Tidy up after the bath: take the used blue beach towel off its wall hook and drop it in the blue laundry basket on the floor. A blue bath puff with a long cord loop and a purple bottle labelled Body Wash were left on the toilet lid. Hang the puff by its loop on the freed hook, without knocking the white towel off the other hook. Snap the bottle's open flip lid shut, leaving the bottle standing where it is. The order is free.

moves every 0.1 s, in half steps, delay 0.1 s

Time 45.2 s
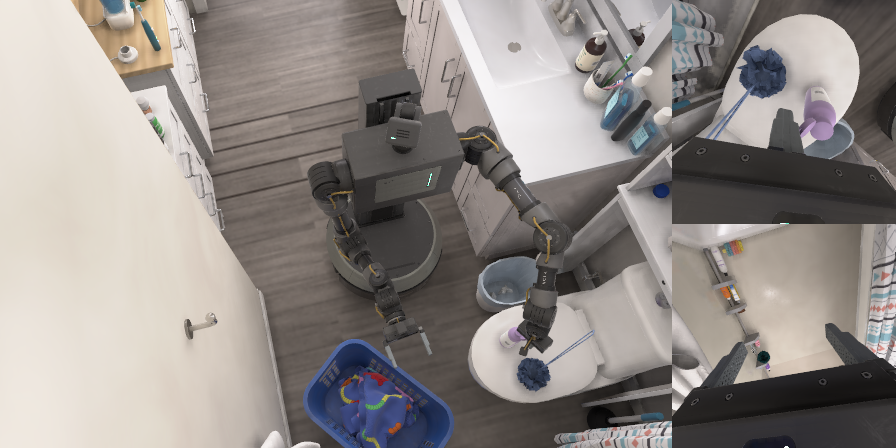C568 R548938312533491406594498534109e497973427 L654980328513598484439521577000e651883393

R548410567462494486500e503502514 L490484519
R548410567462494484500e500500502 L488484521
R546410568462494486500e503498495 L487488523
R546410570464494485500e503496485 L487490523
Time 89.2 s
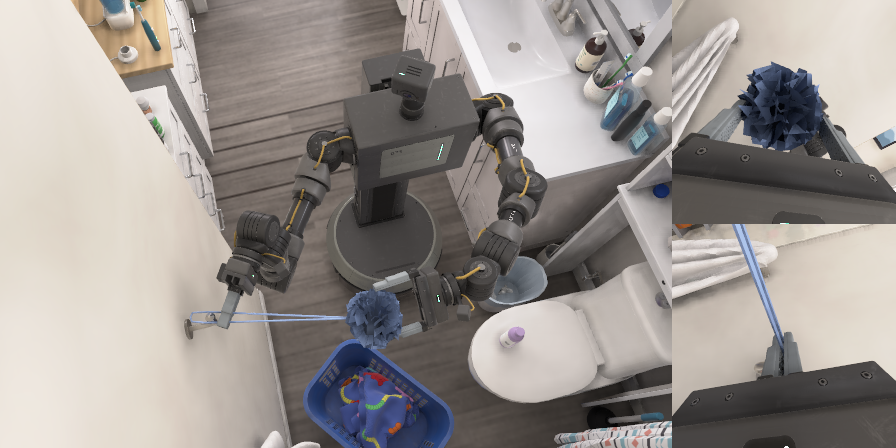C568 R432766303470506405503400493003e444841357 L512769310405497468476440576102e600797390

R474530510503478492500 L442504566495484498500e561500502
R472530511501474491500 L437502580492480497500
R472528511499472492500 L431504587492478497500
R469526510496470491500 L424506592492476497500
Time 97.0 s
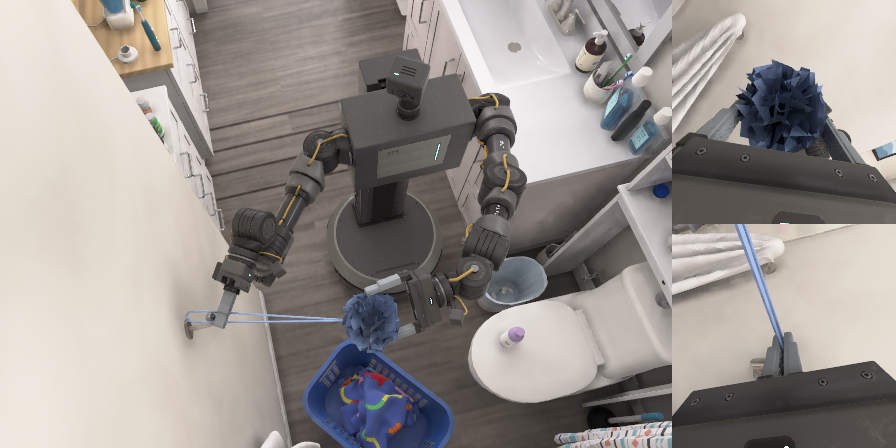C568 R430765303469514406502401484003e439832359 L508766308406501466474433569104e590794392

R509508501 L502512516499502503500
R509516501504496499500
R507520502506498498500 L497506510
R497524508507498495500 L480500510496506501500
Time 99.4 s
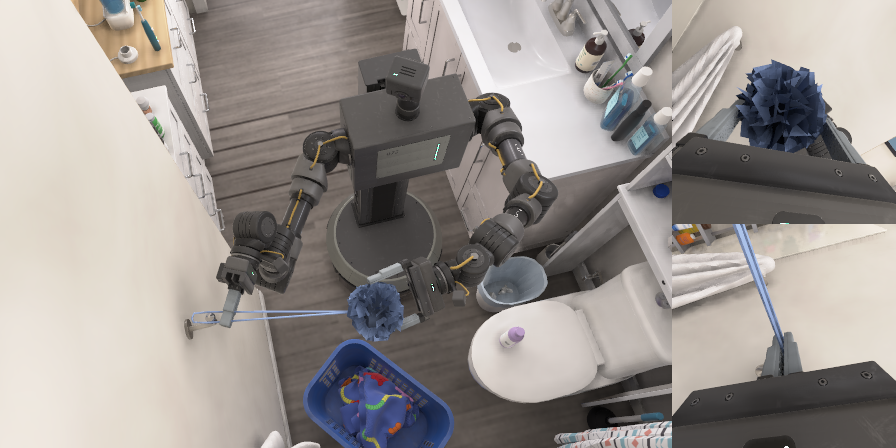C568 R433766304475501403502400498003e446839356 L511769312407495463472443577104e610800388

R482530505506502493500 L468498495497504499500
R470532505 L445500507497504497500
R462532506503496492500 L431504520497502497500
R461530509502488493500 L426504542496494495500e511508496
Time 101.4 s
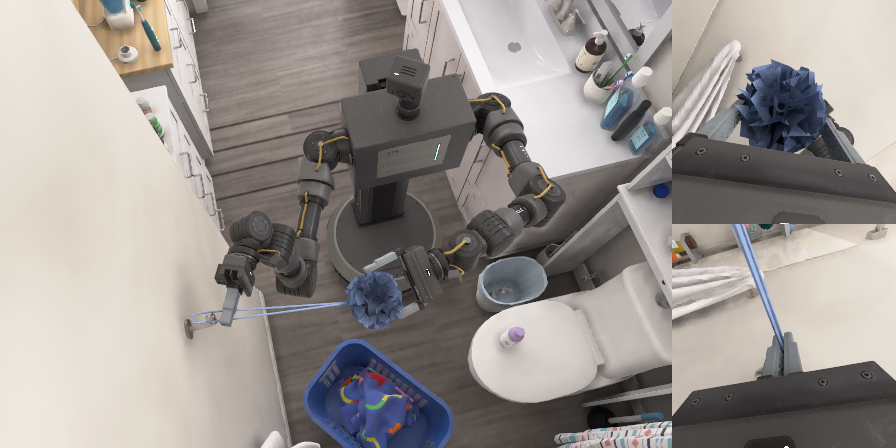C568 R434765304482489402500401512003e461843352 L510769317411492456464455581104e615803387

R501530491503512497500 L502498454494516502500e438486500
R492532495 L482502481498506501500e454488503
R490532495506498493500 L477500496
R490532495506498493500 L477500496
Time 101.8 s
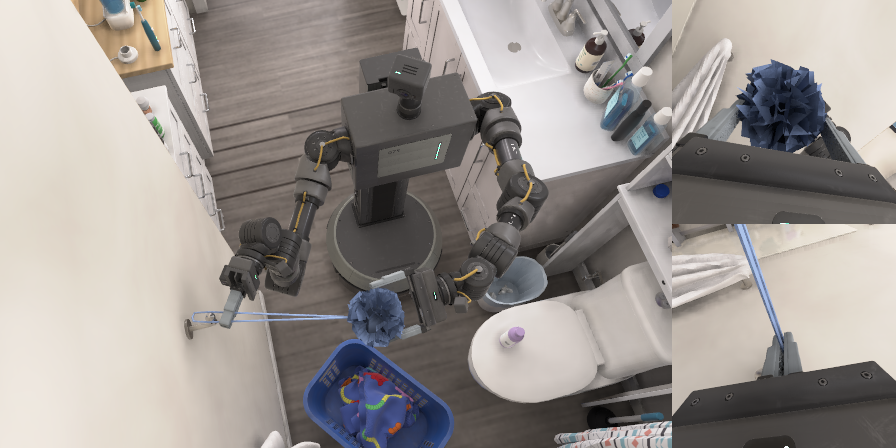C568 R433765304474487404502401513003e452847355 L511769310406490466473456586104e603802388

L477502496
R490532495 L477504496499502498500
hold
R488532496 L476502499
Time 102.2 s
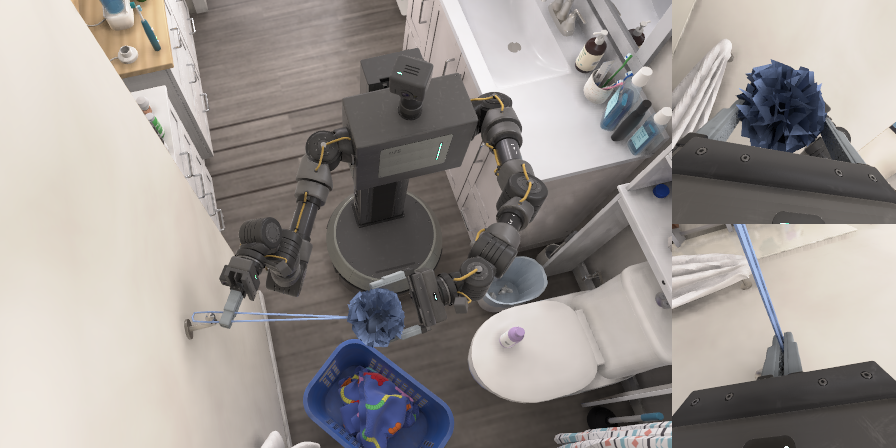C568 R433765304473487404501401513003e452847354 L511769310407490466473456586104e602801388

hold
hold
R492520497506500498500 L482502503502500499500
R497510499506500500500 L488502507504500500500
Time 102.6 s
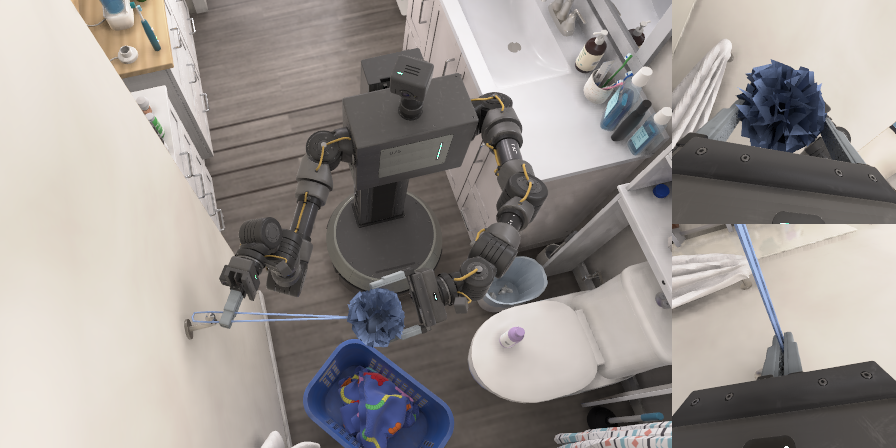C568 R433765304474487404501401513003e452847354 L511768310407490466473456586104e602801388

R496504501510500505500 L487512511510500505500
R496500501514500509500 L487526516516498509500
R494502502519498516500 L483542522520498514500
R494506502522498519500 L480552527524496518500
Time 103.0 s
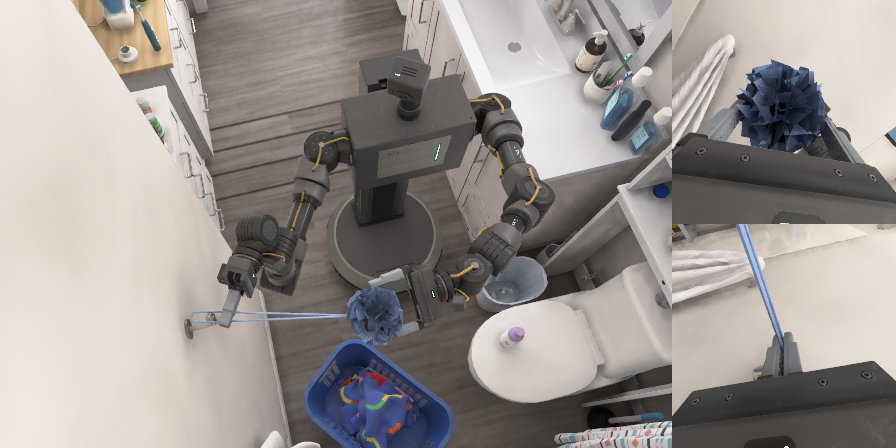C568 R433765304476493403506400505003e449844355 L510771312408489463474448582104e608804387

R500508500525498520500 L482558531526496522500
R503508501525498520500 L483558528526498522500
R503510501521498520500 L482552526522500519500
R498512501517500515500 L479544523518500514500
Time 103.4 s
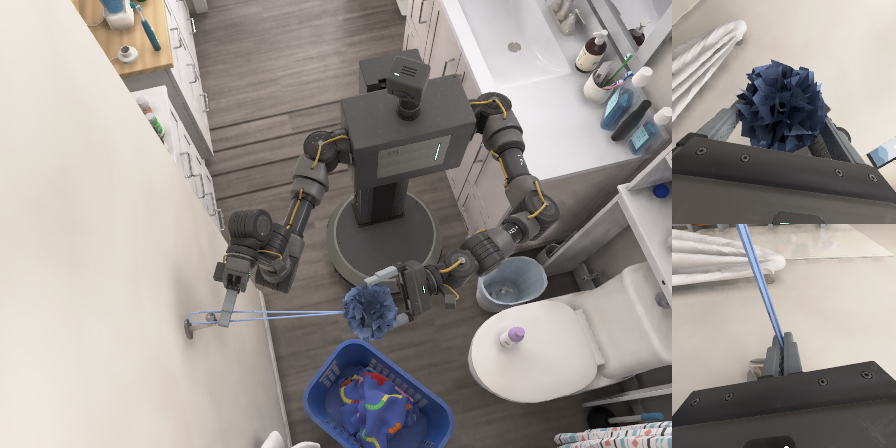C568 R432766304479507402521403488003e447838355 L508782317412482457480431570104e615817383

R496518500512500508500 L480528514512500508500
R492522501509500501500 L481514507
R490528497507500497500 L484506502
R488534496507498495500 L482504498
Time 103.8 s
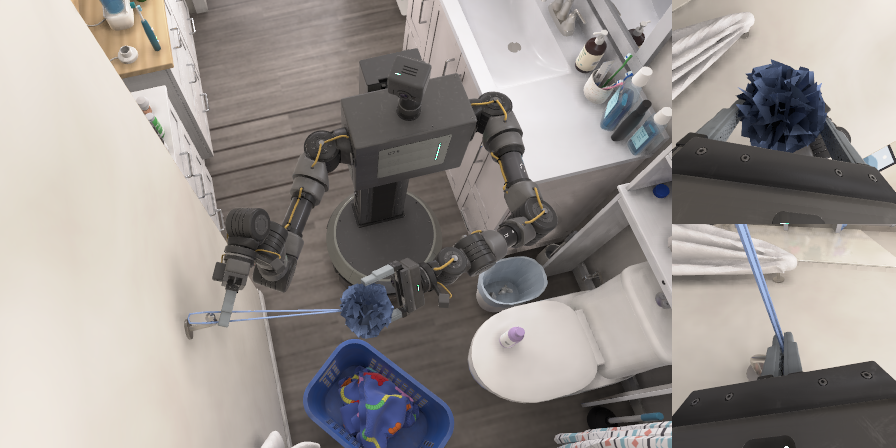C568 R432768304480513403527405482003e446837356 L506787319413480455483426565104e615825382

R485538495509498495500 L480504497
R483542496 L477502496
R481542496 L475502497
hold
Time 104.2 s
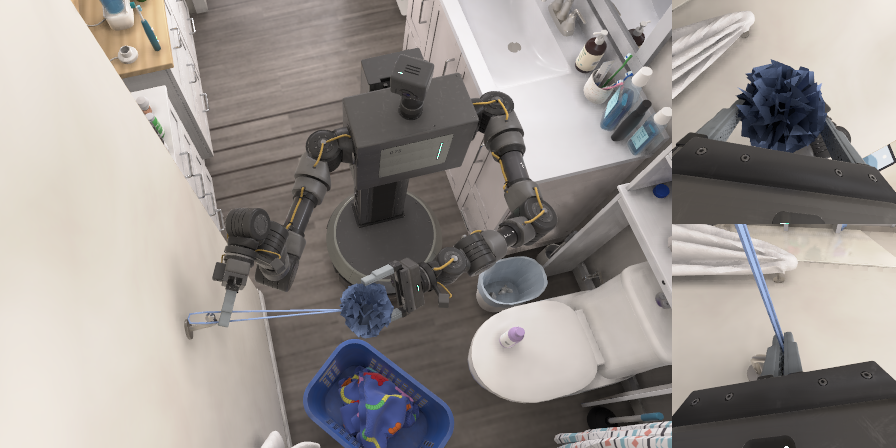C568 R432768304480513403527405482003e446837356 L506787320413480455483426565104e614825382

hold
hold
R481508495501500497500 L483504494
R481508495
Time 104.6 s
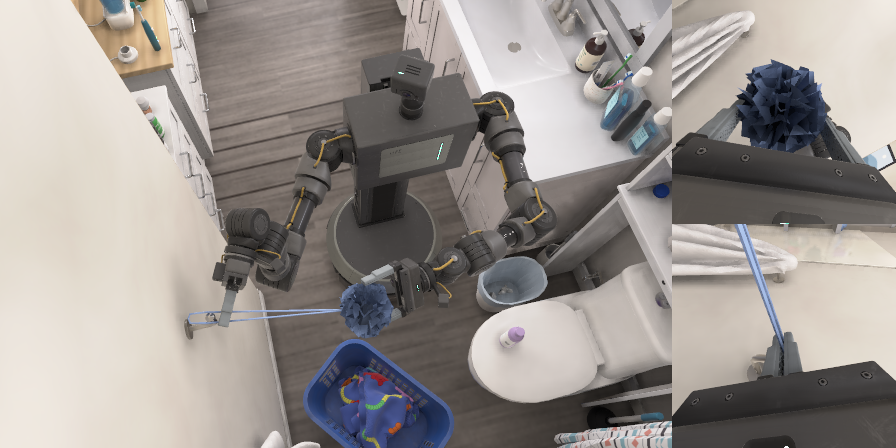C568 R432768304480513403527405482003e446837356 L506788320413480455483426565104e614825382

hold
R486510497
L489502500501498497500
L489502500
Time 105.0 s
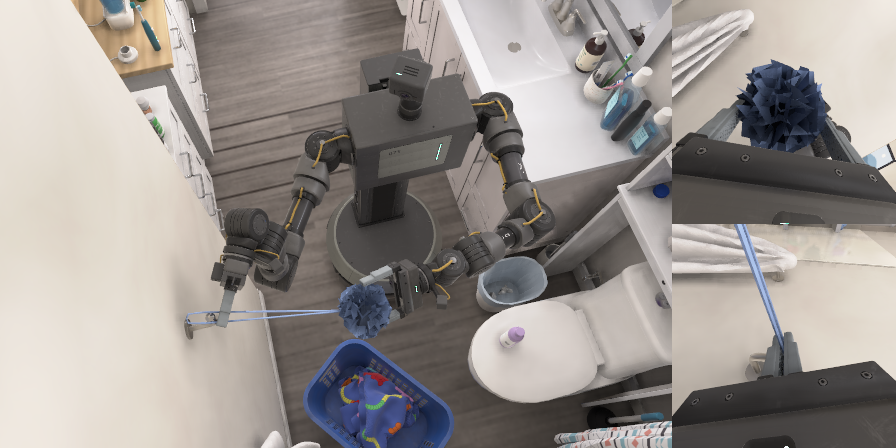C568 R431768304480512403527405482003e446837356 L505788319413480456484426565104e614825382

R497506497500502496500 L495498498
R505502496499504496500 L500492496
R507500497 L504494494499502498500
R509502496497504499500 L504498494
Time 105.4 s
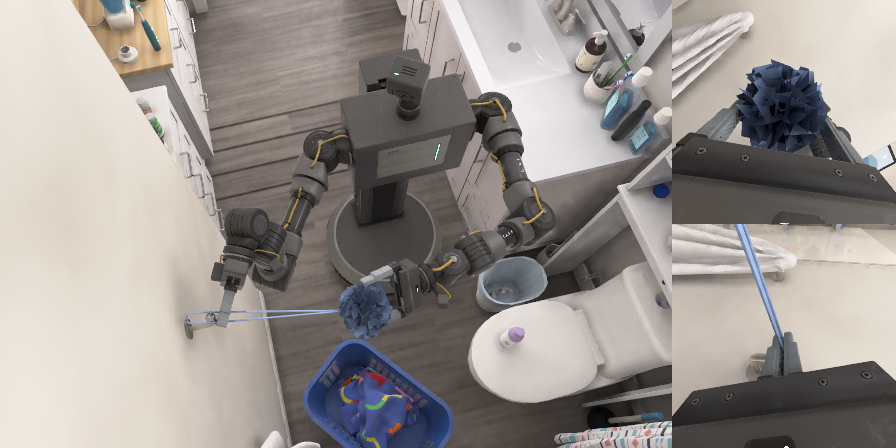C568 R431767304479512403526405482003e446836356 L506786319413480455483426565104e615824382

R509502496 L503502497
L500502500
hold
hold
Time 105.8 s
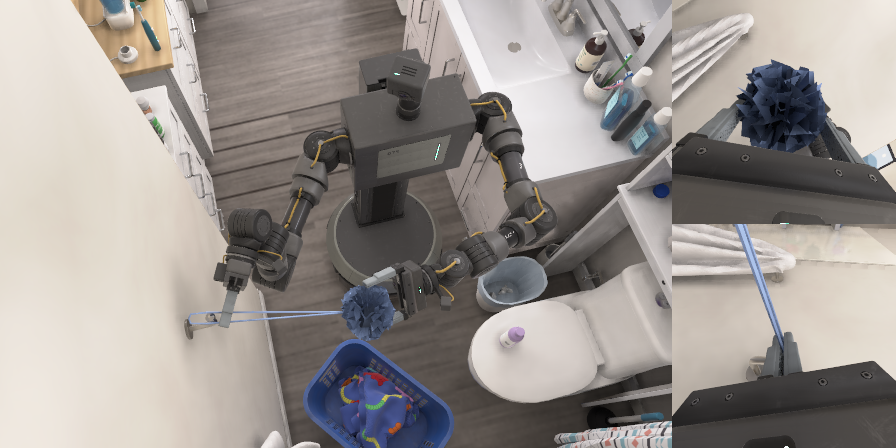C568 R432767304479512403526405483003e446836356 L507786318413480456483426566104e615824382

R499514498501500497500 L492510501500500500500
R495524498503498497500 L489516500498498501500
R492530497507496495500 L487516499
R490534495509496495500 L482510498
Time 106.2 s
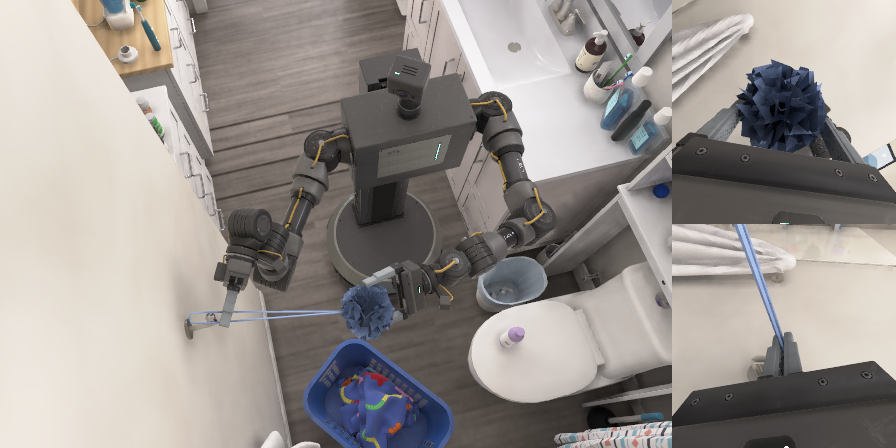C568 R432768304479511403526405483003e446837356 L507787319413479455484427566104e615825382

R486536497510494492500 L477504502
R484536498510490492500 L470502512499496498500
R481534501508480493500 L459502539501486497500
R479532502509470495500 L450502569501476497500
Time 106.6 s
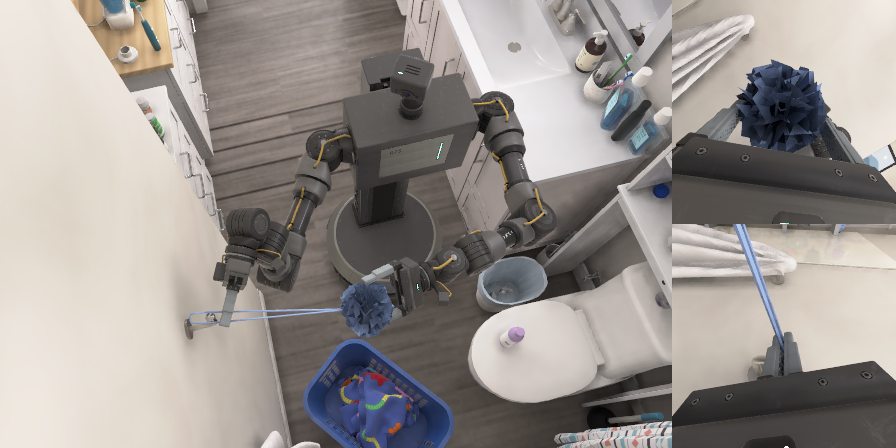C568 R432768304482512402527405484003e447838355 L506788321415478453482426565104e615826382

R475530503507466495500 L439502581501470497500
R475528501506470493500 L439502575500472496500
R480526499504482494500 L461502539499484496500
R486526497504498494500 L488504496499498496500
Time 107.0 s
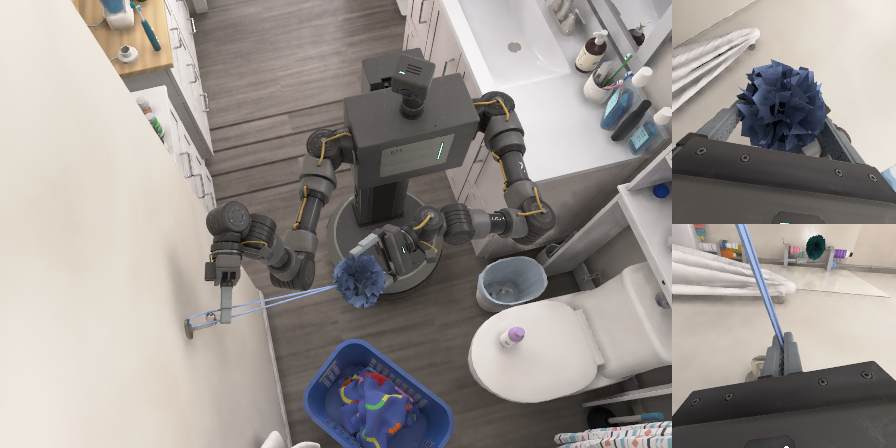C568 R433768306504513401530405489003e457832353 L502788338427479435469425559104e613825382

R488526492500514494500 L508504448494514496500
R491528488495524491500 L519504416489522494500
R492530486494526490500 L521502404485524495500
R492532486495522491500 L513502411487522494500
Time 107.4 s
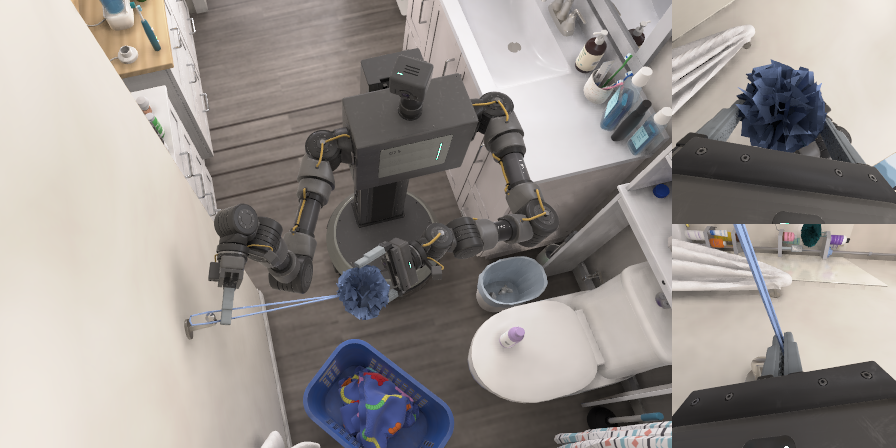C568 R433768305492507401527404491003e456836353 L505788327419477446475430567104e616827382

R481534490499512492500 L485500450492514497500
R472534494503498492500 L460498496497502497500e476484499
R469534497508484493500 L443498541501486497500
R467532498506474493500 L435500570501476497500
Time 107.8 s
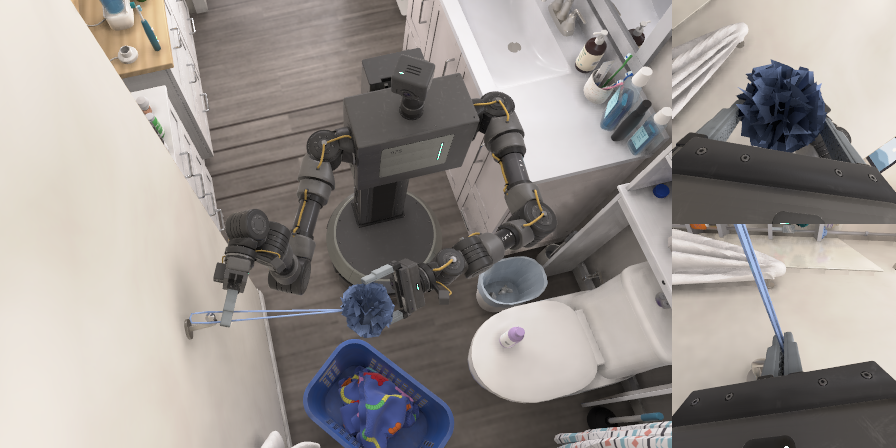C568 R433768304486502401526404494003e454841354 L507788321416475452479434572104e614827382

R466530496504468494500 L427504582500472496500
R468530495504472494500 L429504571500476496500
R476528494504484494500 L457504534500486496500
R488526492502500495500 L491506493499498496500
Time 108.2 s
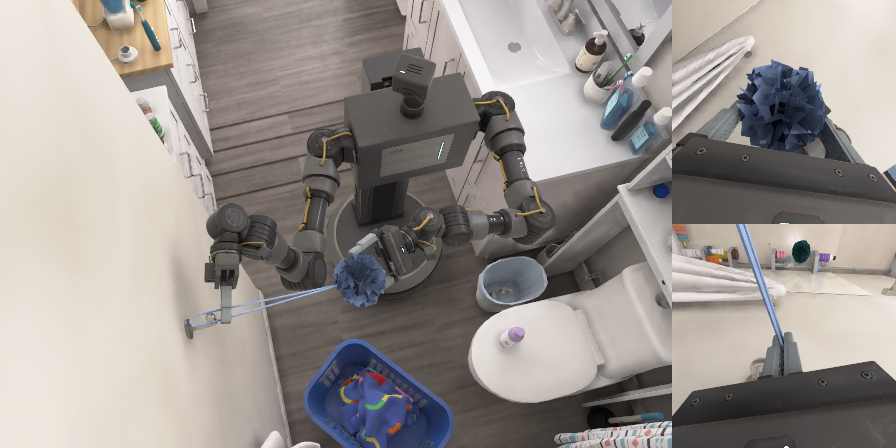C568 R433768306508504400527404499003e464833352 L502788338428476435465432565104e613825382

R491526488499514492500 L511506446494512496500
R493528483495524491500 L523506416490522495500
R495530481492526490500 L526504402487524494500
R493532481494522490500 L516502410488522496500
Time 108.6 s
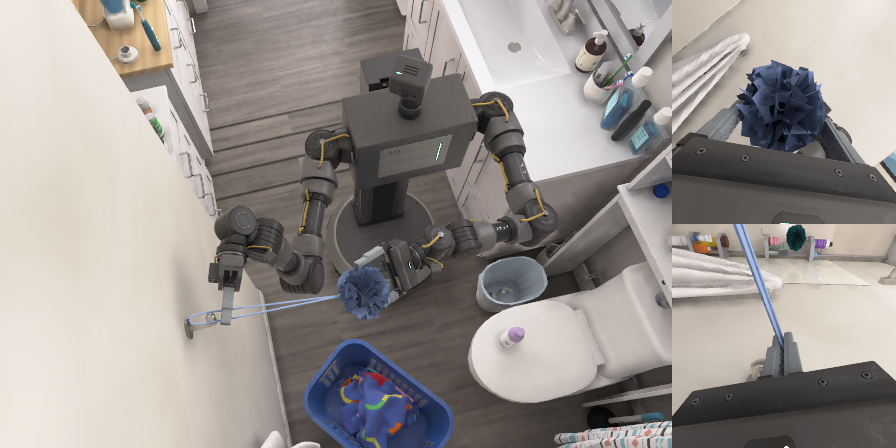C568 R433768305495497400525403501003e464837352 L505789327420473446472437573104e617827382

R479534485498512490500 L485502450492514497500
R466536490503500492500 L454500497497502497500
R462534491505484492500 L437500542500488496500
R460534492505474492500 L428504569500478496500e485484499
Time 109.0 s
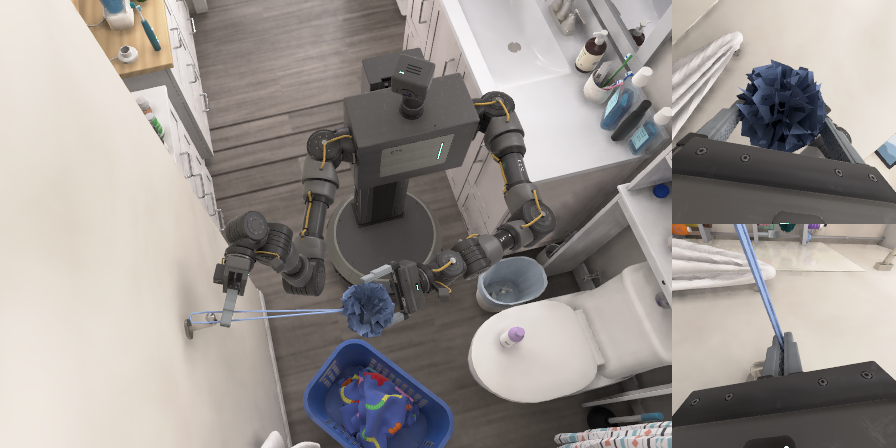C568 R433767305489493401524403505003e463843352 L507788321417472453476441577104e614828382

R460534492503470492500 L419506579500474496500e474480499
R460532490503474492500 L422506569500476496500
R474528489504486494500 L455506534501486497500
R489526489 L493504492
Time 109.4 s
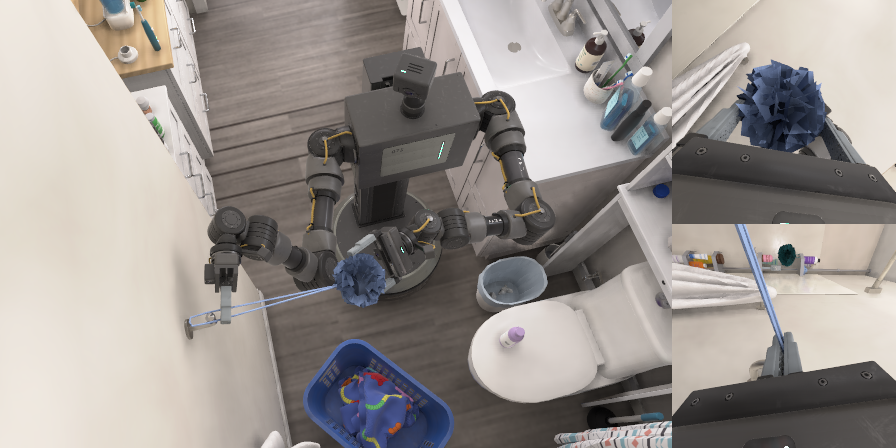C568 R433767306510493401523403509003e472832351 L502788338429472435460440570104e612826382

R493526483499514492500 L517504444495512498500
R495528481494524490500 L529504414490522495500
R495530476492526490500 L529504399488524496500
R491532478492522490500 L520504408488522496500
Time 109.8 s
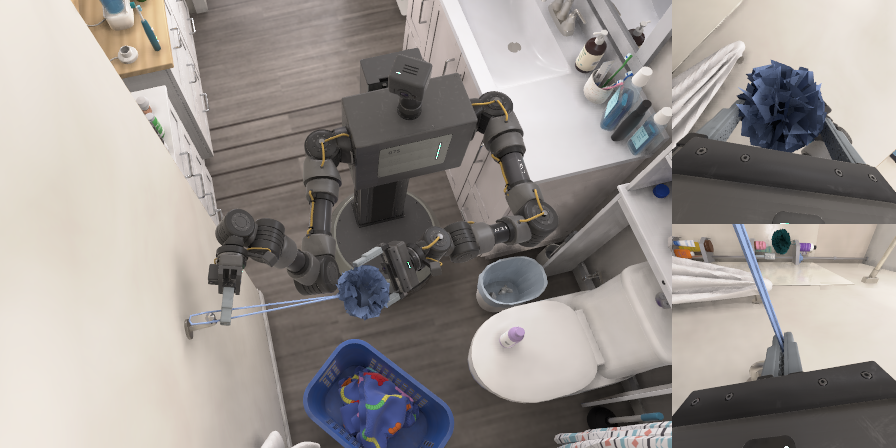C568 R433767305497487401522403512003e474836351 L505788327421470447468446578104e617828382

R478534481496512491500 L485506450492514497500
R462538485503500490500 L451504495499504496500
R459538488505486492500 L434504541502488495500
R457536489505476492500 L425506568502478495500e487482501
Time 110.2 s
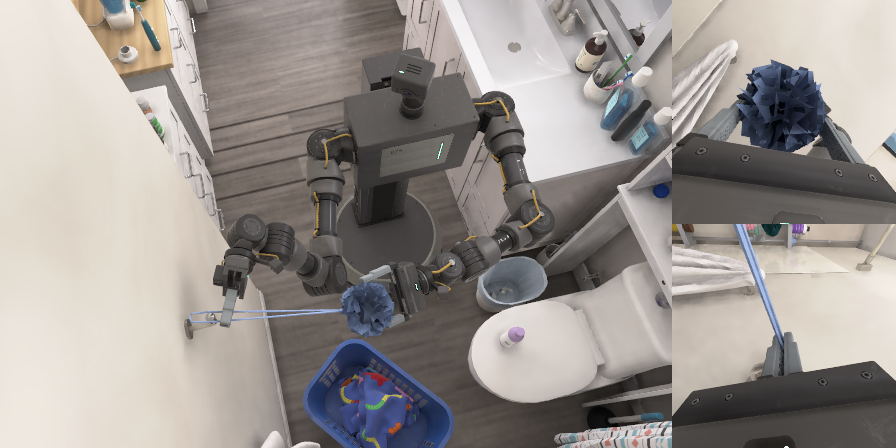C568 R433767305491482402522404515003e477840351 L507788320417468454473450582104e614829381

R456536487505470492500 L418508577502474495500e474478499
R458534486503474492500 L419506568500476496500
R466532485503484492500 L445506536500486496500
R476530483 L471506507501496497500
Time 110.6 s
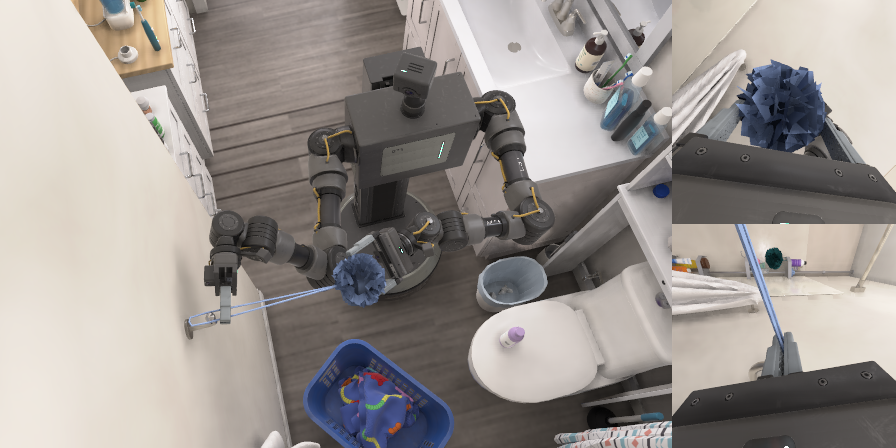C568 R433767306512483402519404519003e480828351 L502788337429469436456449574104e612826382

R478530483 L482504488
L482504488
L481504490502500499500
L482504492
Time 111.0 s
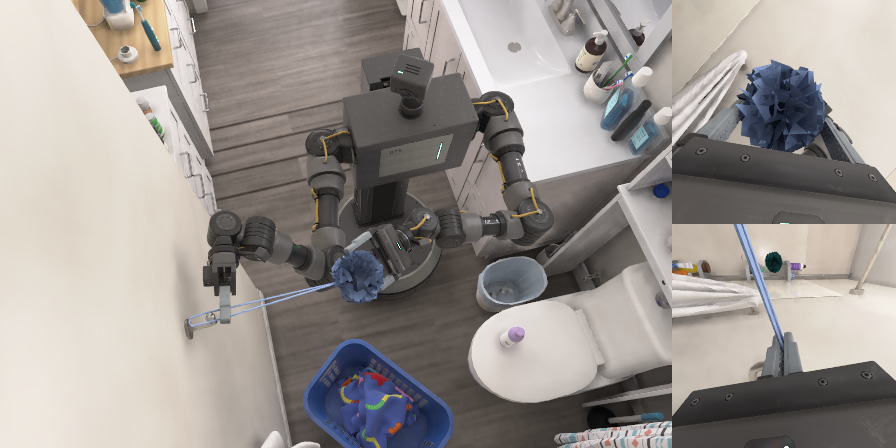C568 R433767306513483402519404519003e481827351 L501788338429469436455449574104e613826382

R477530485
R478530483
R482524486507502495500 L486504491
R489516489508502499500 L490502495507502502500
R493508492513506499500 L497494493509506501500
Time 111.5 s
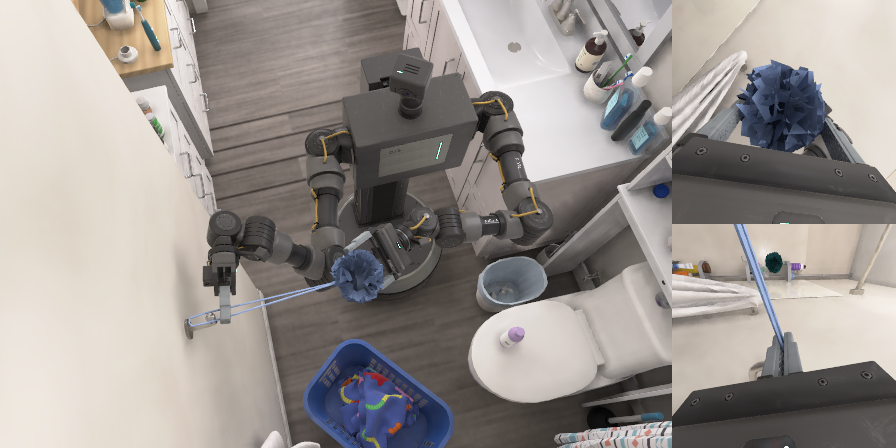C568 R433767306513484402519404519003e481827351 L501788338430469436455449573104e613826382

R494500496514510497500 L505484485513510499500
R495496493515514494500 L513472473514514497500
R495496493521520492500 L519462460519520493500
R500498494524522491500 L524456452522522491500
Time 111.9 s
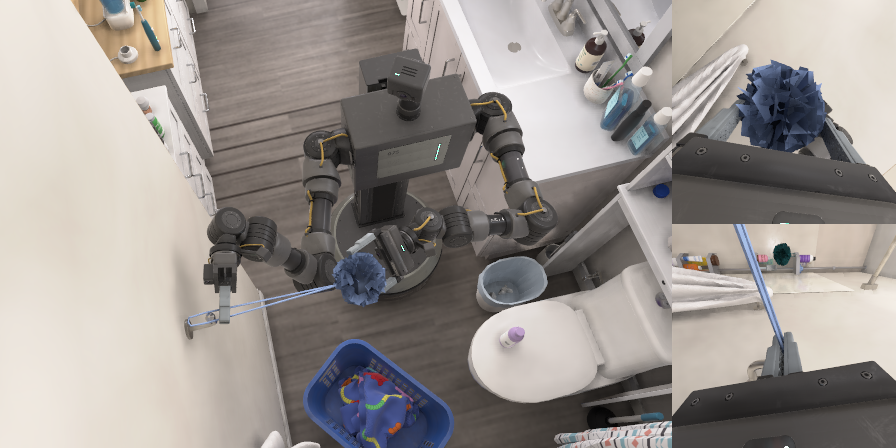C568 R432766305504493400519402508003e468834351 L503784334424476439460443572104e617820383

R502500493525522488500 L525454449524524491500
R503502492524518489500 L522458451522522491500
R498504494524516489500 L513460456522518491500
R497504497518512491500 L509468467517514493500
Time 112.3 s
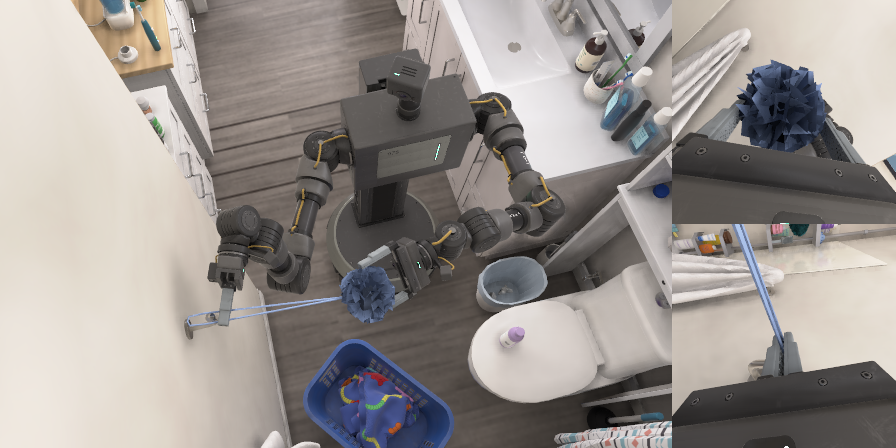C568 R433766304489508401513401491003e454835353 L507776324415490448467434568104e617812385

R497504497512508493500 L504480477511510496500
R499502496505504496540 L503492486
R501502497503500497540
R501502497501500497540
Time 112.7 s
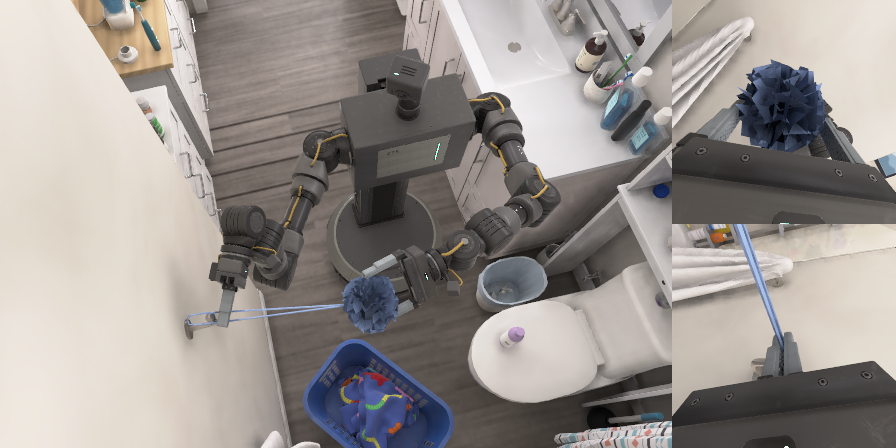C568 R432766304483517403508402481003e447832356 L508771319411498454468430564104e612804387

R501502497501498497540 L502500499
R500500500499498498540
R501498502500500500540
R499498503500500500540
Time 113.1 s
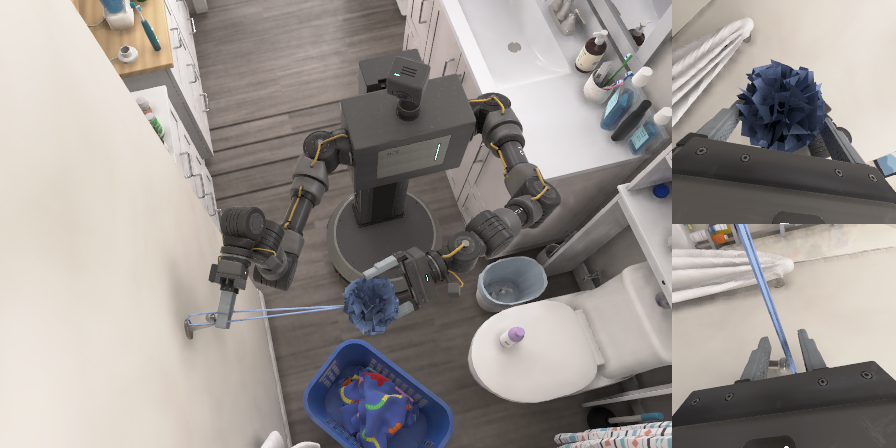C568 R432766303483518403508402481043e448832355 L509771318411497454469430564104e612804387

R499500503500500500540
R501500502500500500540
R500500500500500500534
R500500500
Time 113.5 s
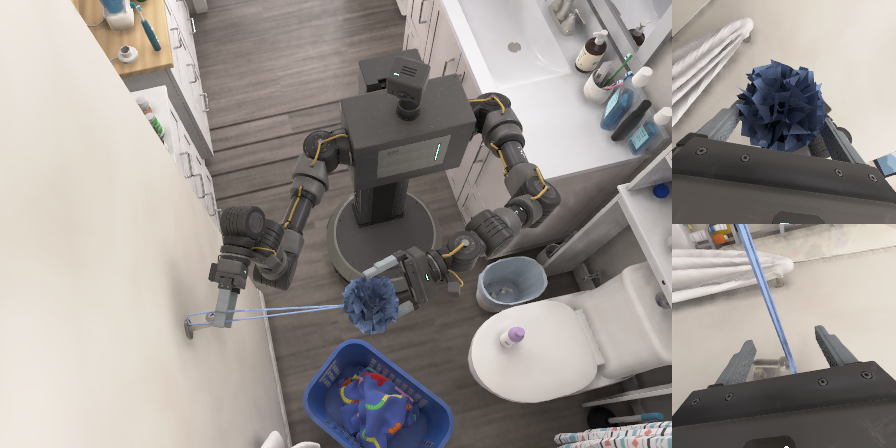C568 R432766303483518403508402480090e448832356 L509771319411497454469430564104e612804387

hold
R503500501497504482500
R503500501492508452500
R500500500487514423500
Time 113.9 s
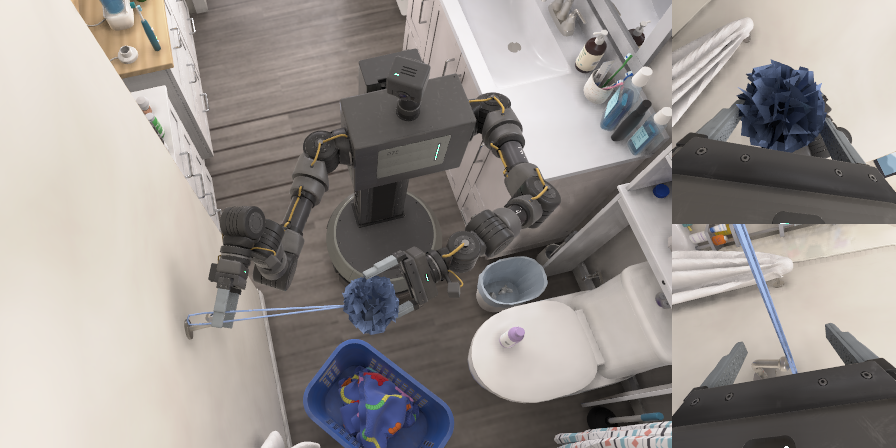C568 R432766303483518403503402481110e447832356 L509771319411497454469430564104e612804387

R500498500485516407500
R501498502484518399500
R501498502484518397500
R498500494484516410500
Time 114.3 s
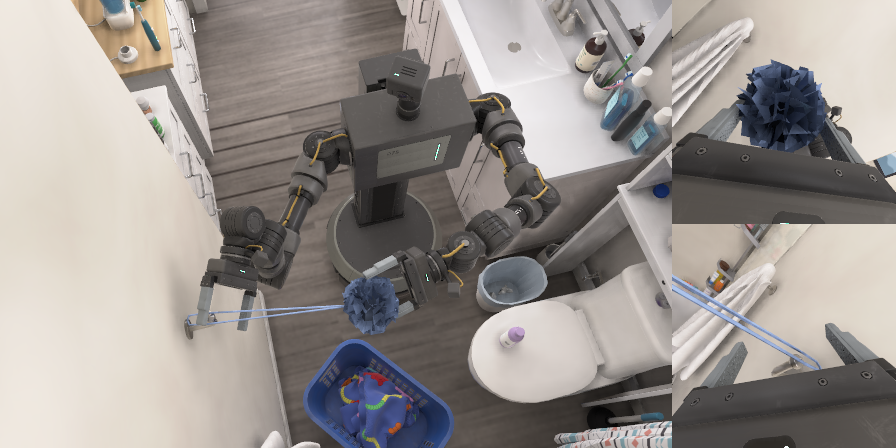C568 R432766303484518403444417494110e444830357 L509771318411497454469430564104e612804387

R491504482489512433500
R489504478494508462500
hold
hold
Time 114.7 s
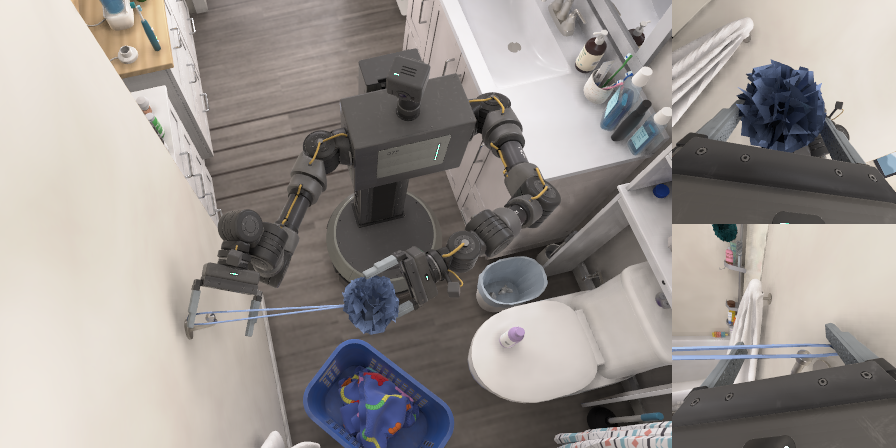C568 R431767300484517403412454507110e444829357 L509771319411497454469430564104e612804387

R499498503500500500500
hold
R501500502
hold
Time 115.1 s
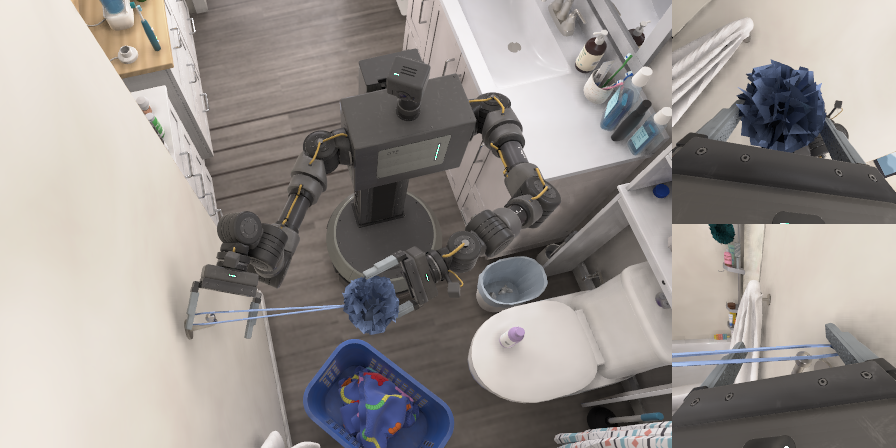C568 R430767300484517403411455507110e444829357 L509771319411497454469430564104e612804387

R500502500499500498500 L502500499500502500500
R499504503499502492500 L504502500501502497500
R500504504498504484500
R499506503498504479500 L501502502
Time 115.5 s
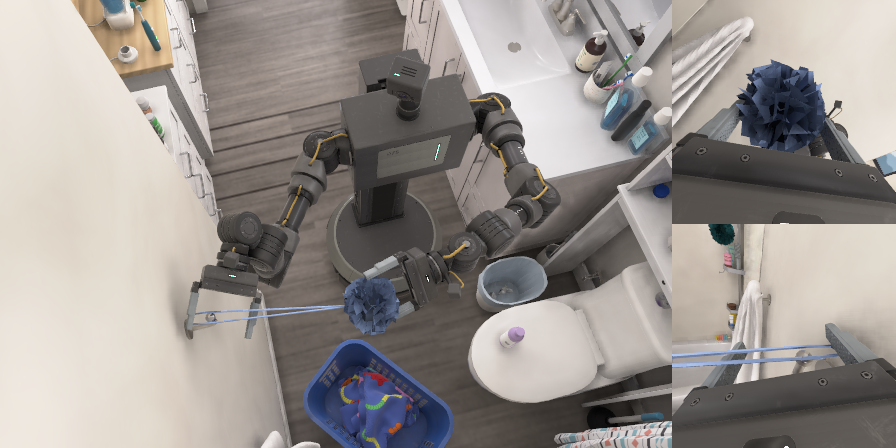C568 R430767300484517403410457508110e444829357 L509771318411498455469430564104e612804387

R500508500499502477500 L498506501501500497500
R501516497501500476500 L496512500
R499520498503500480500 L495512498503500497500
R499520496 L494514496
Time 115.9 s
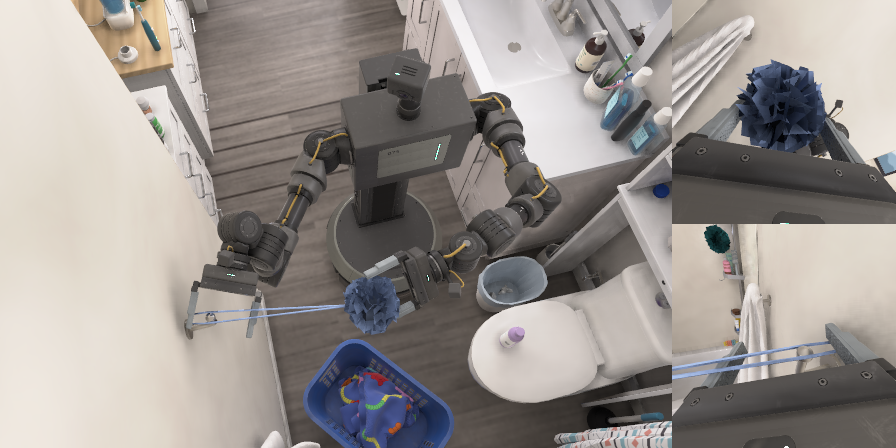C568 R430767301484518403406468510110e443829357 L509772319411499455468430564104e612804387

R499520496504500481500
L493510494503500497500
hold
hold
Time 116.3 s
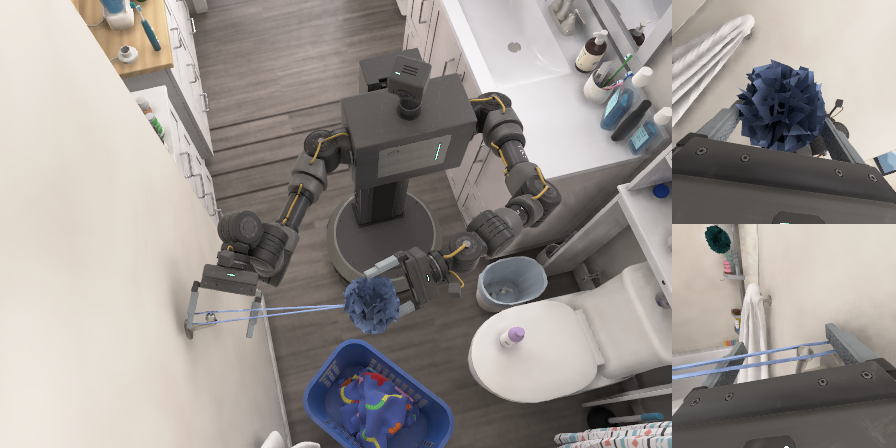C568 R430767301484518403406468510110e443829357 L509772319411499455469430564104e611804387

R503524497505502468500 L499512492
R507526497505506457500 L505514485502500495500
R507528497502510450500 L508518471500506496500
R509530496500514444500 L511522457500512494500
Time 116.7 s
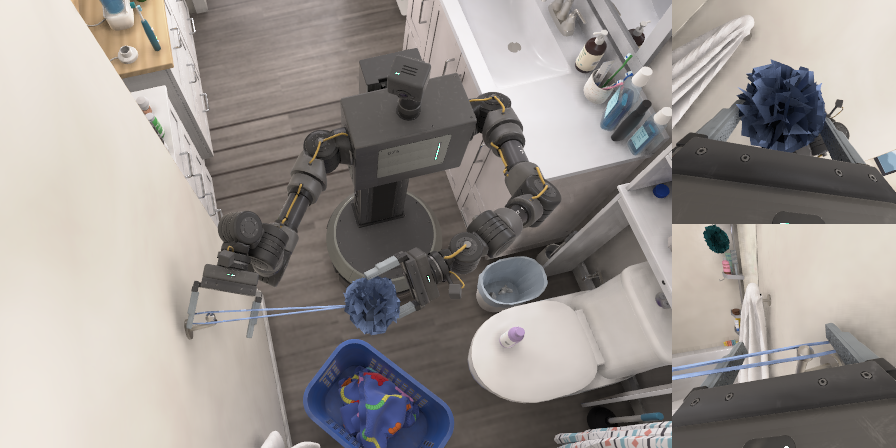C568 R430767301482518403406469512110e442829358 L510772318410498456469431565104e611804387

R500502496500500500500 L500502496500500500500
R501502497500500500500
hold
hold
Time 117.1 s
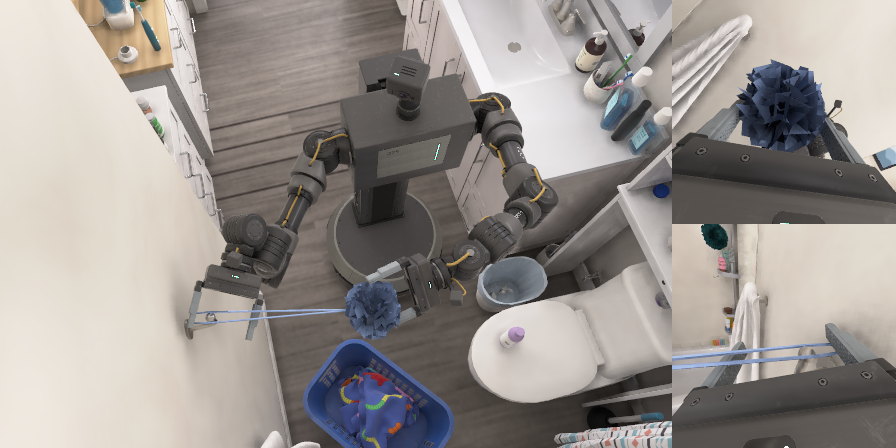C568 R431768300479514403410459513110e443832357 L510772317410497457471431566104e611805387

L496500501
R496502500501500491466
R491502499501498497500 L497498508502496499500
R487502501503494503500 L496496523504490499500
